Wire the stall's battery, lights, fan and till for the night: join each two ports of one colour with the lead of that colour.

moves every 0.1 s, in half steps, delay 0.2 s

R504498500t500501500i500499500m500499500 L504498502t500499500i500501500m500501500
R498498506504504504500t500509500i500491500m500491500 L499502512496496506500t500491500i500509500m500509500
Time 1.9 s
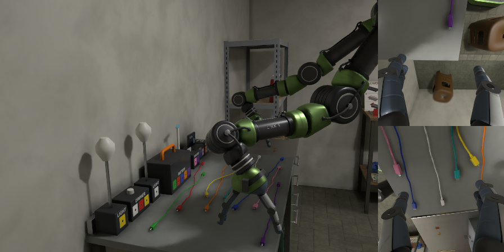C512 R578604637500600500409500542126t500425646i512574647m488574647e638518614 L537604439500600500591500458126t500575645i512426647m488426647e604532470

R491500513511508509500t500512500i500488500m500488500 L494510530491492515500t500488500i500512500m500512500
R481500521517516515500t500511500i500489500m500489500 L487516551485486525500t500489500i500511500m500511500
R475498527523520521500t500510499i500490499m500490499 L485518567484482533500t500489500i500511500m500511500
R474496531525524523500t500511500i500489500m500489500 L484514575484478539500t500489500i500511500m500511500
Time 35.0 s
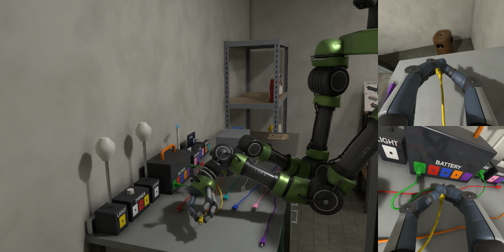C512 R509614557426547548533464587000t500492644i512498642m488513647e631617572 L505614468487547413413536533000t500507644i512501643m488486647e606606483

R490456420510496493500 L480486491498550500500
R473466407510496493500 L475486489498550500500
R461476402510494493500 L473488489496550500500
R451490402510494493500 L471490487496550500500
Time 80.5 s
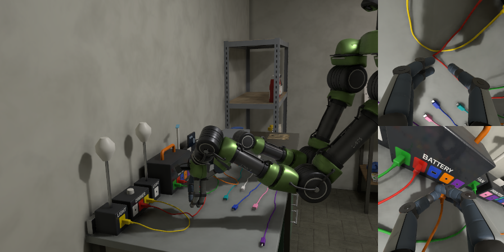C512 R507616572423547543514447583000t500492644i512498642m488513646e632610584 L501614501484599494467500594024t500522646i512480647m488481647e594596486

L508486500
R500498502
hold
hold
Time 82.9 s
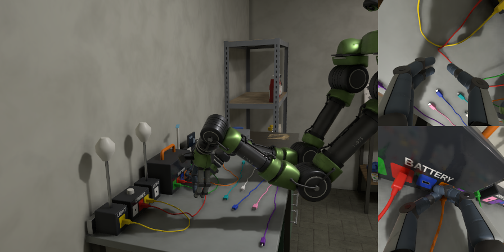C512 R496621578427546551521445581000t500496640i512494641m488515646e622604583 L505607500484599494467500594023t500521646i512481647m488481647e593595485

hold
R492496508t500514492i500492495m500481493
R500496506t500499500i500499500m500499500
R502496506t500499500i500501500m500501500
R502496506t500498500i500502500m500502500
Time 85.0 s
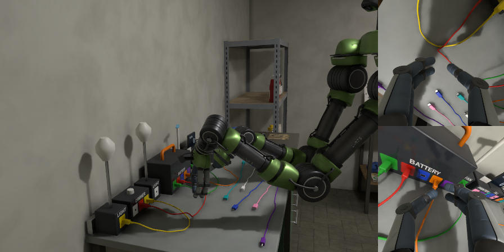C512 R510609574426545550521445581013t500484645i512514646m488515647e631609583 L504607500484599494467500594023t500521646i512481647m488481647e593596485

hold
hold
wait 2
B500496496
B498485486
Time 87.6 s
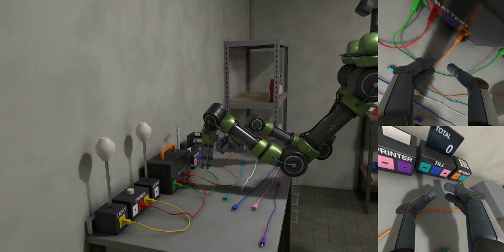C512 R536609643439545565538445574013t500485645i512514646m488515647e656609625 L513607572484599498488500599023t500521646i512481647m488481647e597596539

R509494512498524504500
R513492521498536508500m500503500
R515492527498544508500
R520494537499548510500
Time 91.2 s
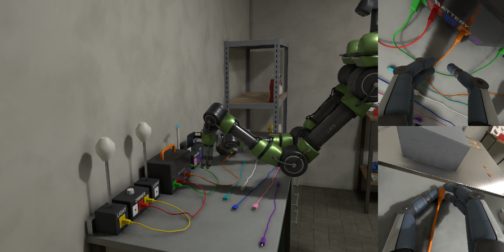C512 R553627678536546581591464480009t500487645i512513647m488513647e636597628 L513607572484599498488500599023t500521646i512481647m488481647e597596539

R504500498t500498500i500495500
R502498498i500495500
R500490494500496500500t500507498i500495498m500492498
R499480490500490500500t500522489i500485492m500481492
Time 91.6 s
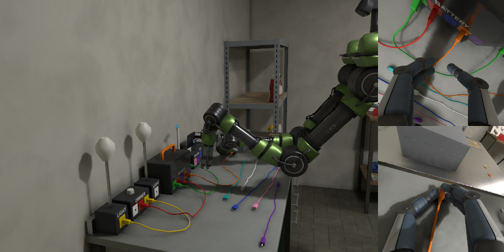C512 R553627678536546581591464480006t500487645i512507647m488513647e636597628 L513607572484599498488500599023t500521646i512481647m488481647e597596539

R497464484500482500500t500533479i500478485m500472485
R497450482500476500500t500524485i500485491m500475487
R495438478500470500500t500516492i500493496m500476489
R495436476500468500500t500510497i500497499m500479491
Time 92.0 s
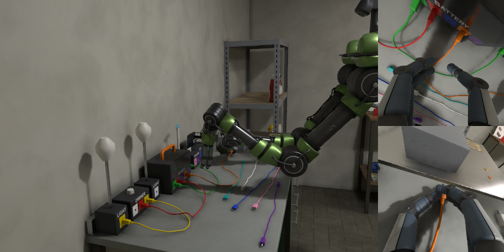C512 R553624676532546583592464485000t500494642i512498642m488514647e637598628 L513607572484599498488500599023t500521646i512481647m488481647e597596539

R495448480500474502500t500510496
hold
hold
hold
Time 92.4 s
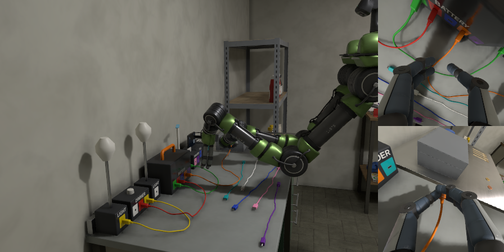C512 R551615673519547587593464499000t500492643i512499643m488513648e642601626 L513607572484599498488500599023t500521646i512481647m488481647e597596539

hold
hold
R500494502500488498500
R498490502502476496500
R496486502504464494500
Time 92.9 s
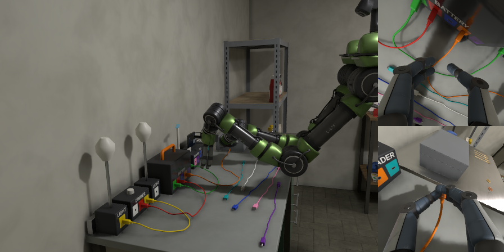C512 R551614672517546587593464501000t500492643i512499643m488513648e643602626 L513607572484599498488500599023t500521646i512481647m488481647e597596539

R494484502504456492500
R492486502504452492500m500478490
R490490503504450492500
R488494503504448492500
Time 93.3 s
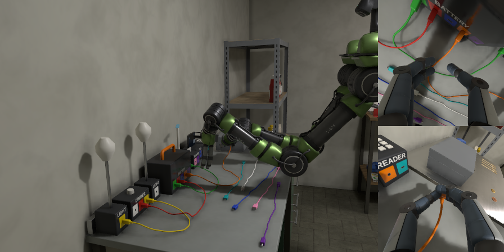C512 R550612673502545589590461517000t500492643i512499643m488513648e647604627 L513607572484599498488500599023t500521646i512481647m488481647e597596539

R486496503504448492500
R484498503504448492500
R482502503504448492500
R480504505504450492500
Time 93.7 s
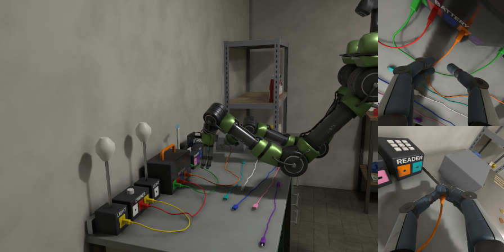C512 R547611673480544588580456540000t500492643i512499643m488513647e653608629 L513607572484599498488500599023t500521646i512481647m488481647e597596539

R480506507504450492500
R478508507504450492500
R476510507504448492500
R474512509504448492500
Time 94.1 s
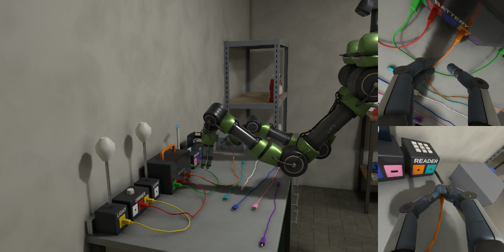C512 R543612674459544580564452559000t500492643i512499643m488513647e658610631 L513607572484599498488500599023t500521646i512481647m488481647e597596539

R472514509504448494500
R473516511504450494500
R473516511504450494500
R473514511502454494500
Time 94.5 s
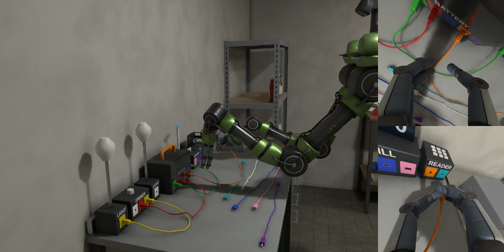C512 R538615675441544567544448573000t500492643i512499643m488513647e659611634 L513607572484599498488500599023t500521646i512481647m488481647e597596539

R477512511502462494500t500511496m500478489
R484508507502474496500
R492504504
hold
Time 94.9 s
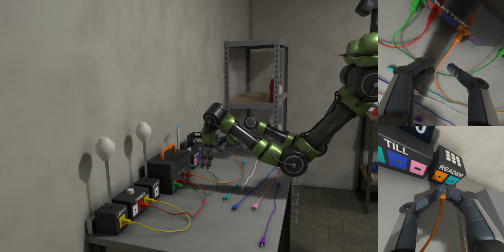C512 R533617676428546552524445580000t500492644i512499643m488513647e658609638 L513607572484599498488500599023t500521646i512481647m488481647e597596539

hold
hold
hold
R490504505498496500500
R480510507498492500500
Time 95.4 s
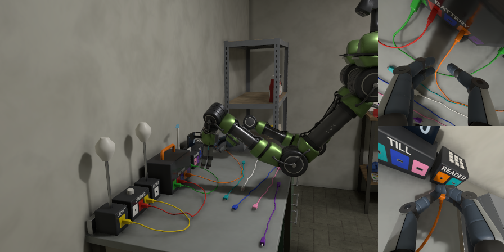C512 R533618676426546549520445581000t500492644i512498643m488513647e657609639 L513607572484599498488500599023t500521646i512481647m488481647e597596539

R475512511
R474510509
R480506507
R484502505
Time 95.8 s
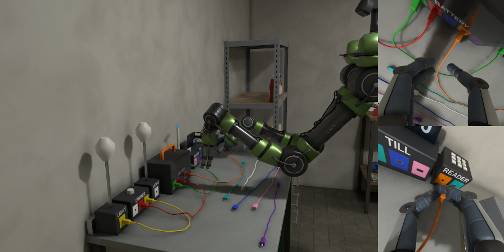C512 R530619677425546547518446582000t500492644i512498643m488513647e655608641 L513607572484599498488500599023t500521646i512481647m488481647e597596539

R488500505
R490498505
R490500505
R490500505
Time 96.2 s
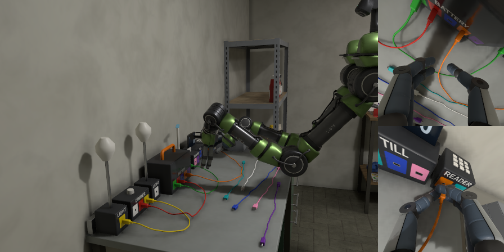C512 R527620678425546546517446582000t500492644i512498643m488513647e652606641 L513607572484599498488500599023t500521646i512481647m488481647e597596539

R486500507t500514494i500494497m500476488
R482500507t500518491i500491495m500474486
R478502509t500521488i500488493m500471484
R477502511t500525485i500486491m500469482
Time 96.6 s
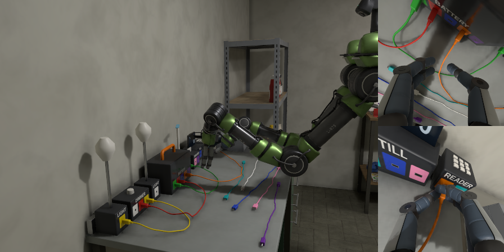C512 R526620679425546546517446582000t500492644i512498642m488512647e651606642 L514607572484599498488500599023t500521646i512481647m488481647e597596539

R473502511t500527483i500485490m500466480
R473504511t500529480i500483488m500463477
R476502509t500531478m500466482
Ri500484489
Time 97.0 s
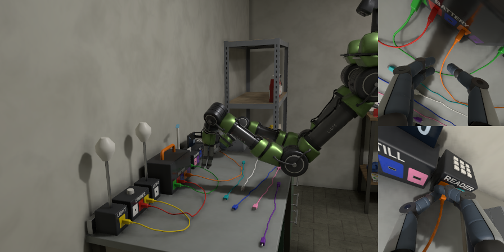C512 R524621679425547547517446582000t500494642i512496641m488513646e649604643 L514607572483599498488500599023t500521646i512481647m488481647e597596539

hold
hold
hold
hold
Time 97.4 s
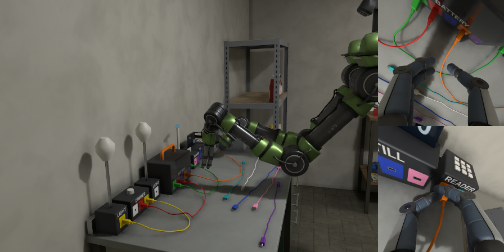C512 R523621679425547547517446582000t500496641i512495641m488515647e648604643 L514607572483599498488500599023t500521646i512481647m488481647e597595539

R492498506t500522487i500488493m500472488 L502500498500494500500
R502496504t500508496i500496498m500490497 L502498494500490500500
R502496504t500499500i500501500m500501500 L505498490500484500500
R502496506t500498500i500502500m500502500 L507496488500480498500
Ri500502500 L511496483502478498500
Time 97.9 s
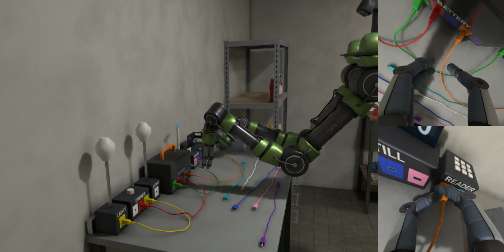C512 R523621679425547547517446582000t500495641i512496641m488515648e648604643 L514607572484599497485500599023t500521646i512481647m488481647e597596539

R504494506t500501499 L513494479502476498500
R508494504 L517494477502476500500
R510492503 L517496475500476500500
R514490501t500498501i500511503m500499499 L517498475500476500500
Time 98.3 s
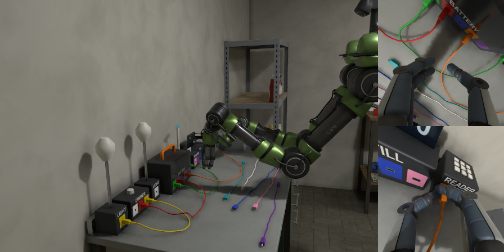C512 R523621680425546546517446582000t500492641i512497641m488517648e649604643 L515606569485599496473500596023t500521646i512481647m488481647e599597538

R520484497t500495502i500515504m500498499 L517498471500474500500
R538470490t500494503i500515505 L516498469502474498500
R557456479t500496502 L518500467502474498500
R573442472 L518502467502474498500
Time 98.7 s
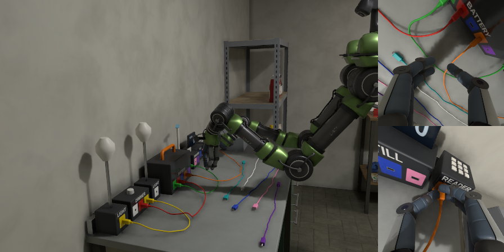C512 R525619680424546546517446582007t500488643i512507643m488516647e650605643 L517606565486599495461499592023t500521646i512481647m488481647e602599537

R577438470500502502500t500494501i500507501m500504500 L520502467500474500500
R563450471500510504500 L518502467500476500500
R545468472498522506500i500506501m500504500 L520504465500476500500
R530484470496534506500t500498500 L518504465500476498500
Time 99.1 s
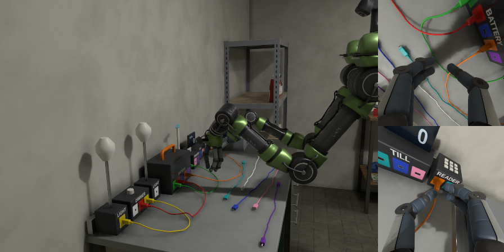C512 R535611676424546547518446582016t500483645i512515646m488517647e656608641 L520607560487599494449499586023t500521646i512481647m488481647e604602535

R524490467496542508500t500499500 L518506463502474498500
R528494458497544510500 L520506463500474498500
R530494452497546512500 L520506463502474500500
R533496448495546512500 L520506465500474500500
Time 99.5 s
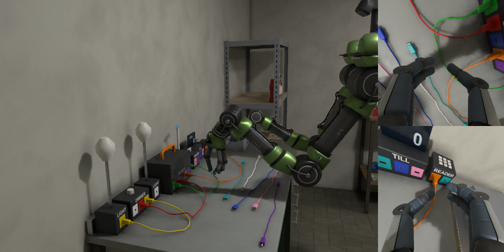C512 R540608672432545558533448579023t500480645i512519647m488520647e660611637 L522608555489599493438499578023t500521646i512481647m488481647e607604533

R537498446495548512500 L520508465500476500500
R537500444495548512500 L520508465500476498500
R539502442497548510500 L518510465502476498500
R541504440497546510500 L518510467502474498500
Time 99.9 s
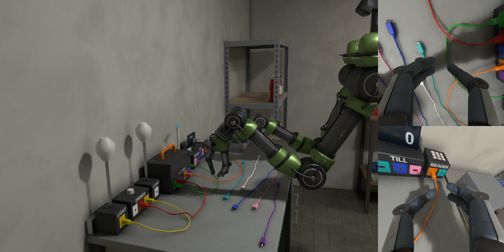C512 R545608664446542573555452569023t500480645i512519647m488520647e663612631 L525609549490599492428499569023t500521646i512481647m488481647e611606532

R541506438497546510500 L518510469500474500500
R541508440495546512500 L518510469500474500500
R541510440495548512500 L519512471500474500500
R539512442495548512500 L517514471500476498500
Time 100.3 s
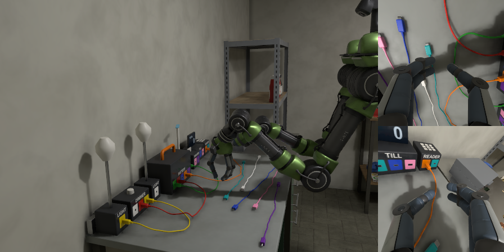C512 R552609655463542583573457554023t500480645i512519647m488520647e664613626 L528611544492599491419499558023t500521646i512481647m488481647e614608530

R539514444495548512500 L515514473500476498500
R535516448495548512500 L513516477502476498500
R534516452495548512500 L513514479502476500500
R530520456497546510500 L511514483502478500500
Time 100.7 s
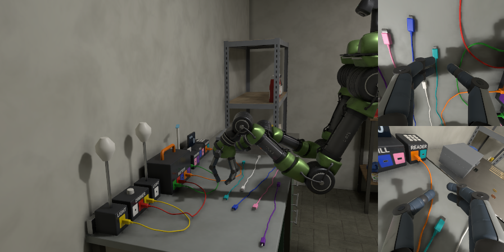C512 R558611647482542589586463534023t500480645i512519647m488520647e663612621 L530613539495599491412500547023t500521646i512481647m488481647e617609529

R526520463497546510500 L511512485500480500500
R520522469497540510500 L509512487500482498500
R517518477496536508500 L507510490500484500500
R511514487
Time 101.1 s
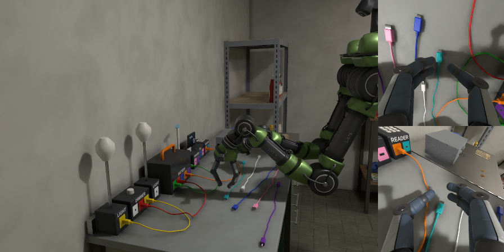C512 R563614640502544590594469512023t500480645i512519647m488520647e658610617 L532615536496600491407500536023t500521646i512481647m488481647e620611528

hold
R504502500498506502500
hold
hold
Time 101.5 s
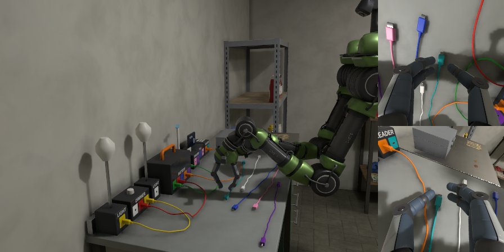C512 R565616638512545588596472501023t500480645i512519647m488520647e655608614 L532617535497600491405500531023t500521646i512481647m488481647e621611528

R502498500500500500500
hold
hold
L504498502
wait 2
R502522500500504500500 L502522504500506498500
R502544500500508500500 L502542504500514498500
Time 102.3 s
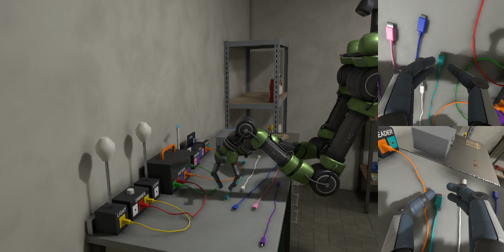C512 R565616637513546588596472500023t500480645i512519647m488520647e654607614 L532617535497600491405500531023t500521646i512481647m488481647e621611528

R502556500500508500500 L502554502
R502550500 L502548500
R502538500 L502536500
R504528500t500504500i500496500m500496500 L502526500t500495500i500505500m500505500
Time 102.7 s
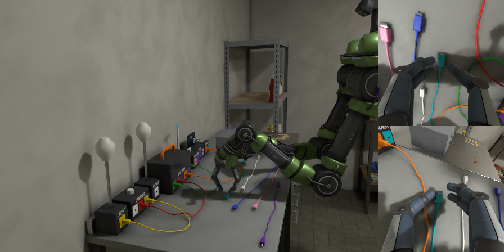C512 R565621637516545588596472497023t500480645i512519647m488520647e654607614 L532622536497600491407501535023t500521646i512481647m488481647e623612528

R504518500i500495500m500495500 L504516502t500494500m500506500
R502512500t500504500i500495500m500495500 L502510502t500494500i500506500m500506500
Rt500504500i500495500m500495500 L502508502t500494500i500506500m500506500
R502508500t500504500i500495500m500494500 Lt500498499i500501499m500501499
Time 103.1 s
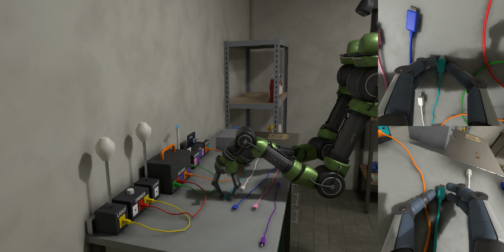C512 R565627637516545588596472496018t500482645i512517647m488517647e654607614 L532626535497600491407501537016t500517646i512484647m488484647e626613527

Rt500504501i500495500 Lt500483492i500512495m500512495
R500506502t500504500i500495500m500493499 Lt500470482i500523488m500523489
R500504502t500499500i500495500m500495499 L502504502498500500500t500462474i500531483m500531484
R502500500t500499500i500494500m500496499 L502498502498502500500t500464475i500531483m500531484
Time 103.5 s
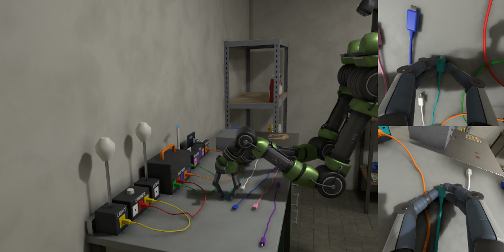C512 R565627637516545588596472497010t500486646i512511647m488516648e654607614 L532627535497600491407500537012t500515646i512486647m488485646e626613527

R502492496500496502500t500509496i500495497m500490496 L502492506498506500500t500465477
R502482492500492502500t500524488i500485492m500479491 L505482510500510500500t500466477
R501466486500482502500t500535477i500476484m500468483 L507464516500518502500i500532482
R501450482500476502500t500528483i500483490m500470485 L511448519500524502500
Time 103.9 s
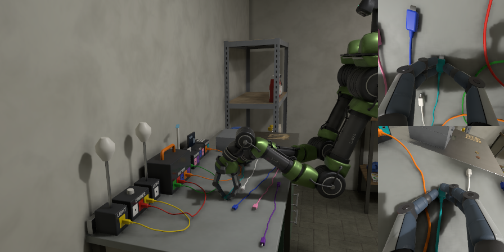C512 R565627637516545588596472497006t500487645i512505646m488516648e654607614 L532627536497600491407501538009t500512644i512486646m488486646e625613527

R503438476500470502500t500519490i500491495m500472487 L515436523500530500500
R501434474500468500500t500512495i500497499m500476490 L515434525500532500500
R501448480500476500500t500511496i500497499m500477490 L511448519500526500500
Rt500512495
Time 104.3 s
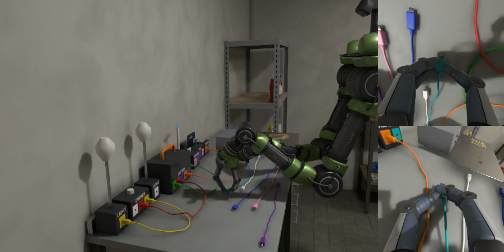C512 R564621634506545589596473507000t500494642i512497642m488517648e657609614 L533621538496600491412500548009t500512644i512486646m488486646e623612528

R502486496500494500500
hold
L502496502
hold
